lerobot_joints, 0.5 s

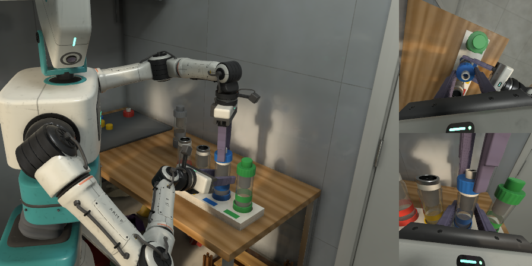R joints 40 26 -73 115 -14 -54 -118, 523 58 947, 81 50 -30, 52 -85 1, 51. L joints 98 16 -87 76 -84 97 33, 512 53 1033, 0 -1 -100, -47 -88 0, 56. Torso joints 381. Camera 187 -981 1547, 21 90 -38, 98 -22 4
{"right_j1.pos": 39.5, "right_j2.pos": 25.8, "right_j3.pos": -73.0, "right_j4.pos": 114.9, "right_j5.pos": -13.7, "right_j6.pos": -53.6, "right_j7.pos": -117.6, "right_grip.pos": 40, "left_j1.pos": 98.2, "left_j2.pos": 15.6, "left_j3.pos": -86.5, "left_j4.pos": 76.0, "left_j5.pos": -83.6, "left_j6.pos": 97.0, "left_j7.pos": 33.2, "left_grip.pos": 44, "t1.pos": 381.3}

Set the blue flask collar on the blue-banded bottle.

{"right_j1.pos": 39.6, "right_j2.pos": 25.9, "right_j3.pos": -73.0, "right_j4.pos": 115.0, "right_j5.pos": -13.3, "right_j6.pos": -53.7, "right_j7.pos": -117.6, "right_grip.pos": 30, "left_j1.pos": 100.0, "left_j2.pos": 15.0, "left_j3.pos": -86.0, "left_j4.pos": 75.1, "left_j5.pos": -82.6, "left_j6.pos": 98.5, "left_j7.pos": 39.0, "left_grip.pos": 34, "t1.pos": 381.2}
